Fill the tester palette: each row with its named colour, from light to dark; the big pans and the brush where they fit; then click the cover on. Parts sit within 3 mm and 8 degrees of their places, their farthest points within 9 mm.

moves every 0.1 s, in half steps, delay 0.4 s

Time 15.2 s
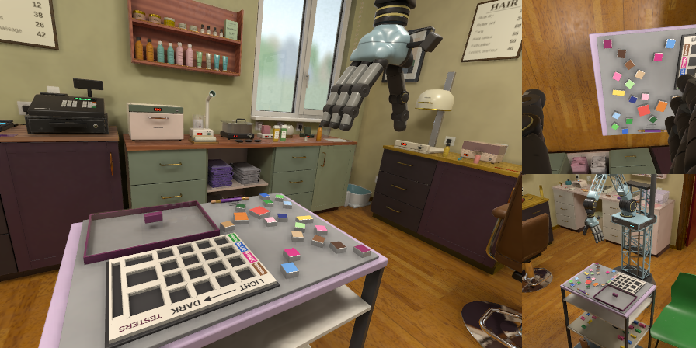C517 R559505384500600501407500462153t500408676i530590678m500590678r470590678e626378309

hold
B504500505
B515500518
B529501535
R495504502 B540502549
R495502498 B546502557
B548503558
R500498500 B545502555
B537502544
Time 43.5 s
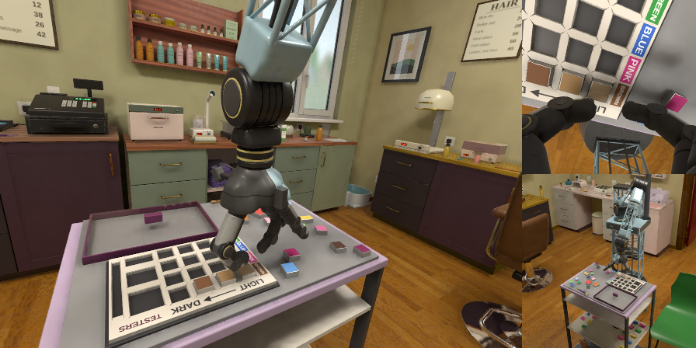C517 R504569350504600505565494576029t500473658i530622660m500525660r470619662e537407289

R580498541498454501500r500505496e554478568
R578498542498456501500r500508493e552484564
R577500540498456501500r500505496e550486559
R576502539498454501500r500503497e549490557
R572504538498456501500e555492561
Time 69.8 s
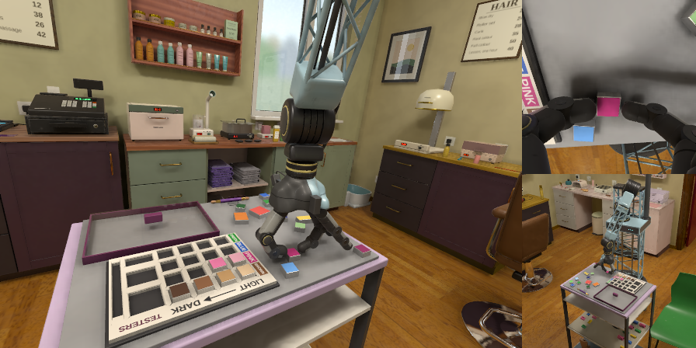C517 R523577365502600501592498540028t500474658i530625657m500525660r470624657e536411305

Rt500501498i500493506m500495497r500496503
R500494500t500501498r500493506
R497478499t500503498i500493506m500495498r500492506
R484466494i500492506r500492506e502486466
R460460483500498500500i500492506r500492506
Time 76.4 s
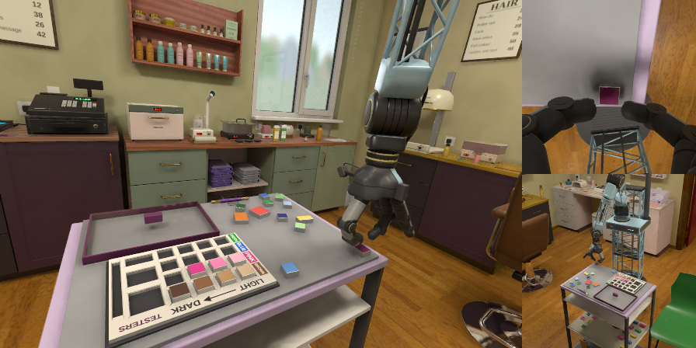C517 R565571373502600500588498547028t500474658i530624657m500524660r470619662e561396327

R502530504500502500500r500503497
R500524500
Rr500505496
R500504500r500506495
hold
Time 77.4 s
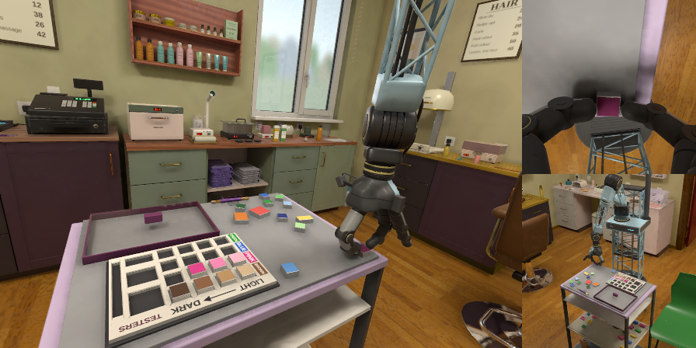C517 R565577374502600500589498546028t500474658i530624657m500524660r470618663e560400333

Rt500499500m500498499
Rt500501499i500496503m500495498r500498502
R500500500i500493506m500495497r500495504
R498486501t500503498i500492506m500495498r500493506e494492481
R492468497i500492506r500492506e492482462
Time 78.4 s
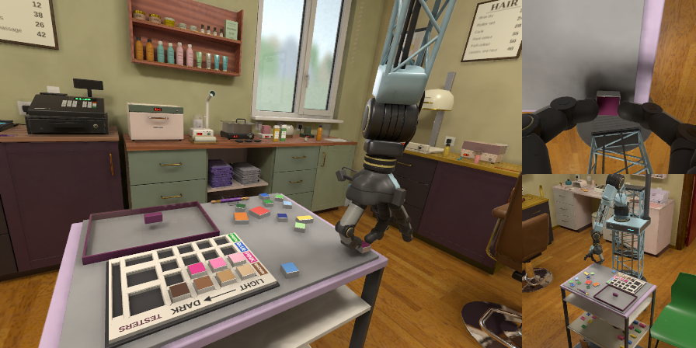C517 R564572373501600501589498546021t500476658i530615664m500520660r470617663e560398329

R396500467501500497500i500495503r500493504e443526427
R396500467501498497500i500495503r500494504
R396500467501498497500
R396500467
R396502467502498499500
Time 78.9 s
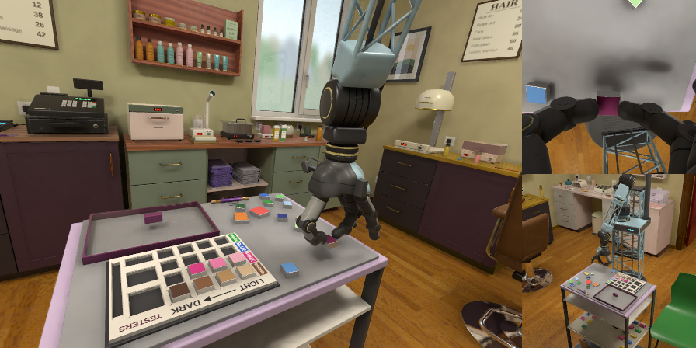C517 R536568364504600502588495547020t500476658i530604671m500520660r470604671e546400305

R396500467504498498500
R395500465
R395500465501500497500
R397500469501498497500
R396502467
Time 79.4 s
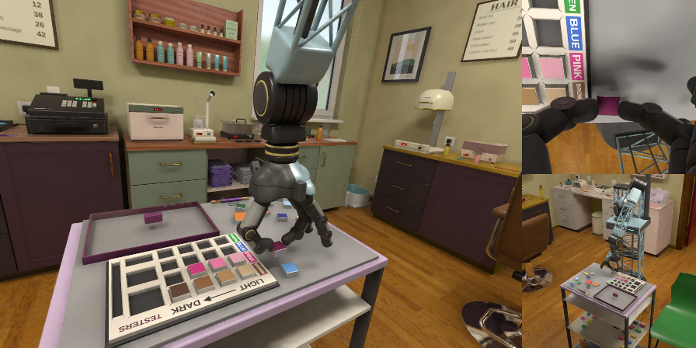C517 R511568356507600503587493548020t500476658i530600673m500520660r470601674e537407291

R399502468502498499500e470548461
R409502472
R424504477502500499500
R451508484
R474512492500498500500
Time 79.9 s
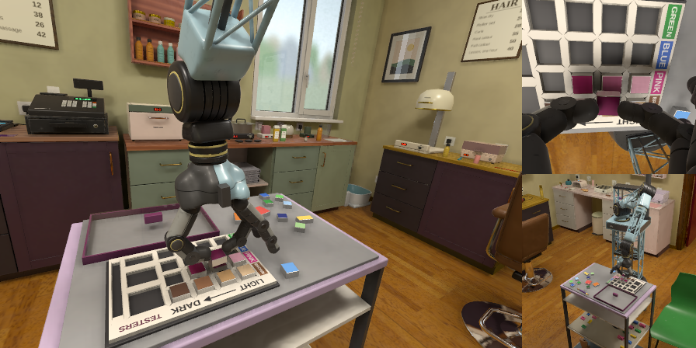C517 R480568345509599505587489549020t500476658i530600674m500520660r470601674e526421275

R489508496
hold
hold
hold
hold
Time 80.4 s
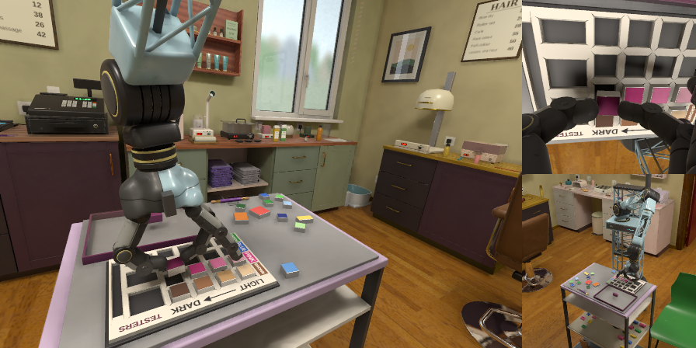C517 R468570341511599506586488549020t500476658i530600674m500520660r470601674e522428272

R500508500i500501500m500497499r500501499
R500516500i500503498r500503498
R500520500t500502499i500505497r500505497
R500516500i500506496m500498499r500506496
R500512500i500507496r500507496
R500508500i500506496r500506496
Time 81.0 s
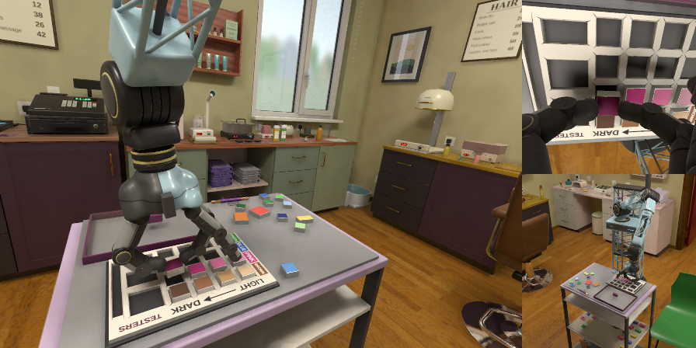C517 R468570341510599506586488550020t500476658i530601673m500520660r470601674e522429272

Ri500505497r500505497
Ri500504498r500504497
R501500502i500504498r500504498
Rt500501499
hold
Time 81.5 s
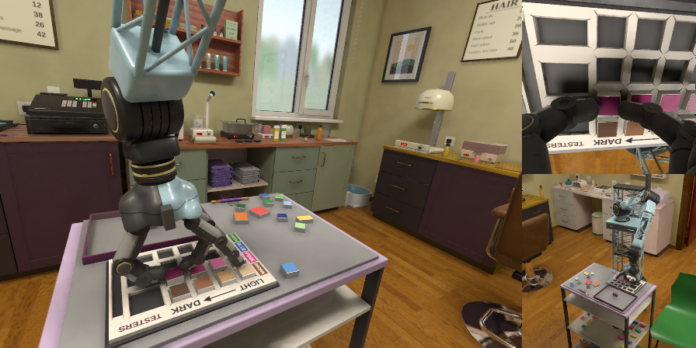C517 R467575341510599506586488550020t500476658i530609668m500520660r470609668e520431272

Rt500501500i500499500m500499500r500498501
Rt500499500i500499501m500501500
hold
Rt500498500m500502500
Rt500497500i500503497m500504500r500505497
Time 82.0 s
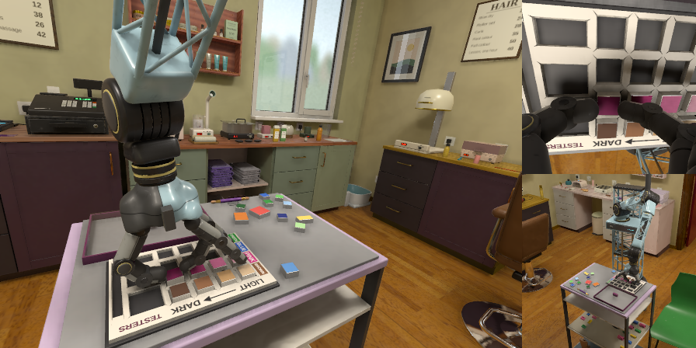C517 R467575341510599506586488550021t500476658i530614666m500520660r470614666e520432273

Rt500498500i500507494r500508494
Ri500509493r500509493
R500498500i500508494r500507494
R502486504i500505496r500505496
R507472510500498500500i500502498r500503497
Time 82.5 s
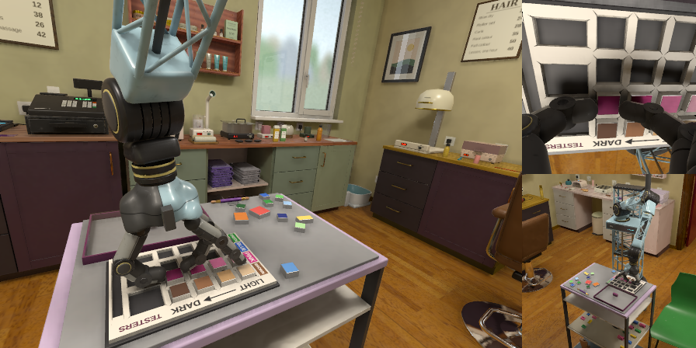C517 R467575341510599506586488550024t500475658i530613666m500522660r470613666e520431273

R523470532500492500500
R540478557498486501500i500501499r500501499
R553488575496480502500i500503497
R556492582496476502500
R559498583498474501500e517482567
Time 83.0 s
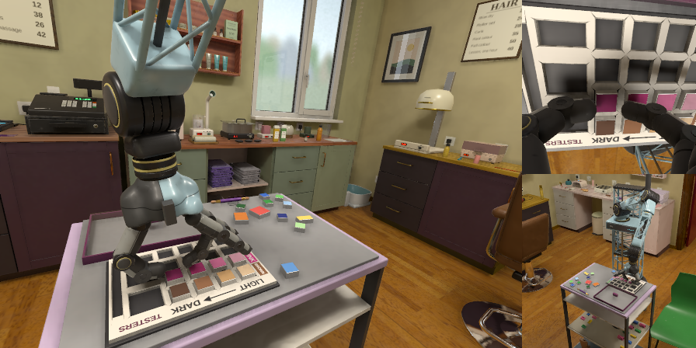C517 R468572342510599506586488550028t500474658i530624658m500524660r470624658e521430273

R560500585498474501500e517484569
R561500584498474501500e522484574
R560498587497474503500e526484578
R560500585497474503500e528486579
R560500585498476501500e530488578
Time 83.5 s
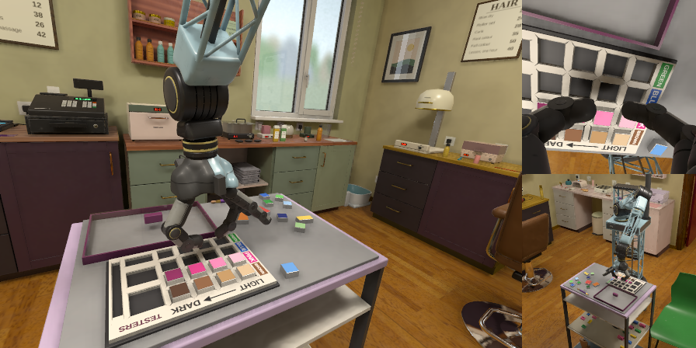C517 R482569363508600506573490568028t500473658i530622659m500524660r470625657e526422292

R560500585498476501500e533492579
R560500585498474501500e535494579
R560500585497474503500e538496577
R560498585497476503500e540498576
R559500583499476503500e543500577
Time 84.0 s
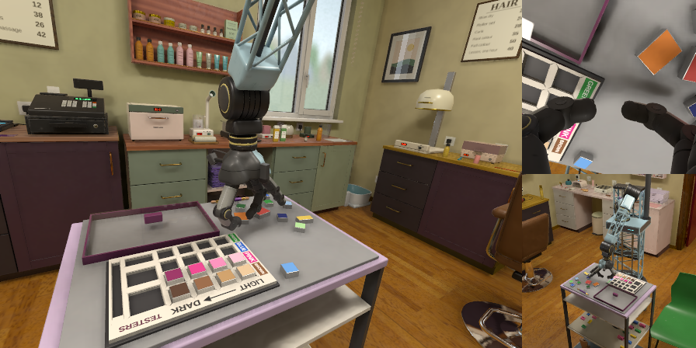C517 R497569385505600505556493582028t500473658i530622659m500524660r470625657e532419310

R558498586499474503500e545502576
R560500585498474501500
R559502583498474501500
R551504571497474503500
R543504562497476503500
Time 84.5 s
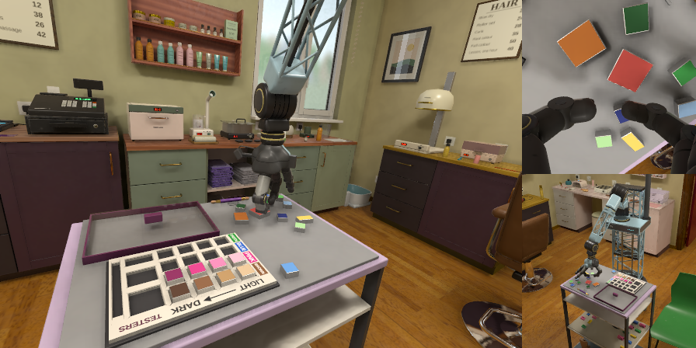C517 R512569408503600504535495594028t500474658i530622659m500524660r470625657e542418331

R529508542498480501500
R514510522500486500500
R505506507
R503500503
hold
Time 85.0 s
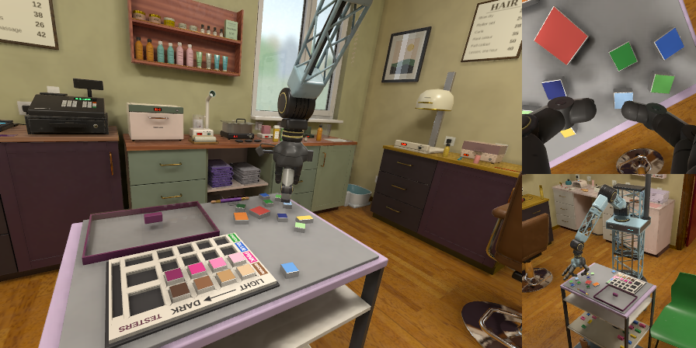C517 R526570429500600502511498599028t500474658i530622659m500524660r470625657e554420350

hold
R499514503
R499528507
R498530505
R498522501
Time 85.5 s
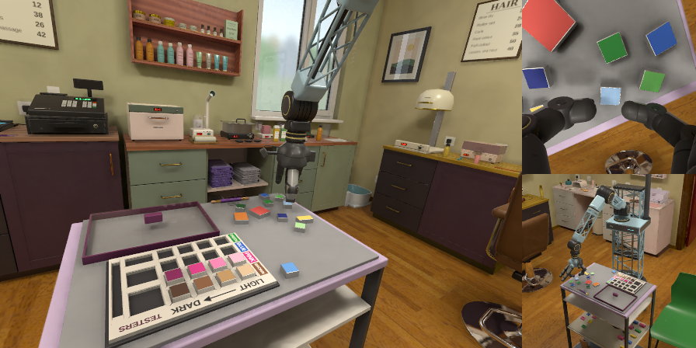C517 R528571432500600502504498600028t500474658i530622659m500524660r470625657e556422353

R499510498
hold
hold
hold
hold
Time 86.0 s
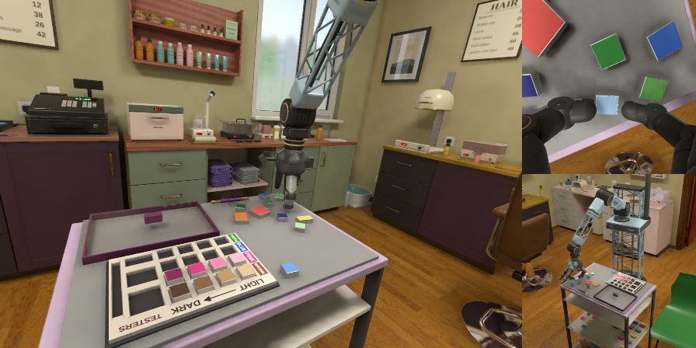C517 R528577433500600502505498600028t500474658i530622659m500524660r470625657e555426355

hold
Rt500503500i500503497m500496499
Rt500505500m500494499
Rm500495500
Rt500504500i500503497m500495500
Rt500500499i500503498m500498499r500499501
Rt500501498i500499500m500495497r500493506
R500494500i500495504
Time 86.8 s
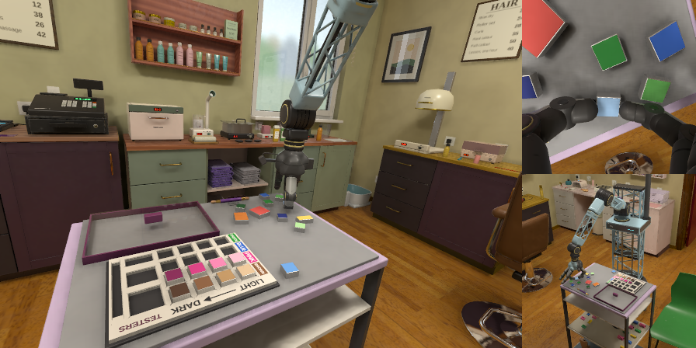C517 R528577433500600502505498600022t500476658i530622660m500521660r470625657e555426355

R499476498t500503499i500492506m500495498r500492506
R490462483500506500500i500492506r500492506
R474458457500516500500i500492506r500492506
R459468433500526500500i500492505r500492505
R450480417500532500500i500492505r500492505
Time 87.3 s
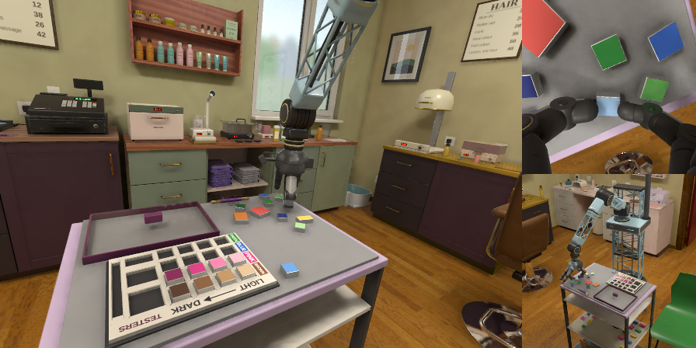C517 R528575433500600502505498600021t500476658i530618663m500520659r470618663e555424354

R444492409500536500500i500493504r500492505
R444496407499536498500i500493504r500492504
R444500407499536498500
R444500407499536498500e453496418
R444500407500536500500
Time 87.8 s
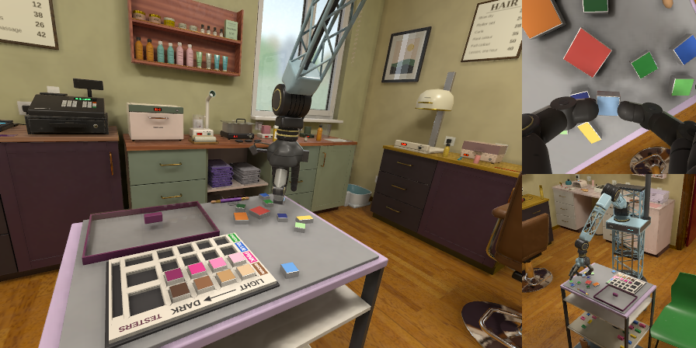C517 R517568415500600502529498596020t500476658i530606670m500520660r470606670e548416339

R443500405500536500500
R445500406499536498500
R445500406499536498500
R449500413500536500500
R455502424500536500500
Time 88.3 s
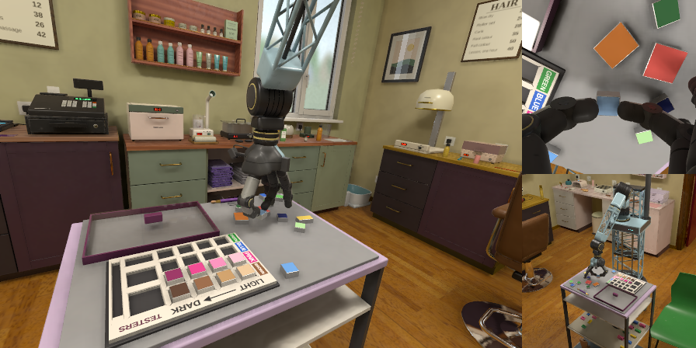C517 R504568391501600502557498582020t500476658i530601673m500520660r470600673e539415321

R467506445500532500500
R478512466499524498500
R491510484500514500500
R498504495500506500500
hold
